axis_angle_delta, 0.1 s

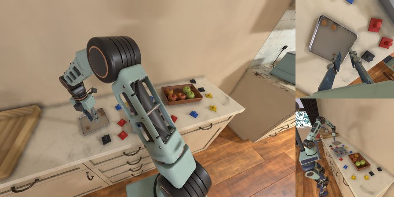R 490 305 87, 0 -1 -100, -49 -87 1, 30. Base. Camera -1 110 637, 70 -22 -68, -30 -95 0

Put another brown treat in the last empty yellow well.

position: 0.4 4.5 -0.2; rotation: 0.12 -0.04 -0.99 4.0
base: 0.0 0.0 0.0
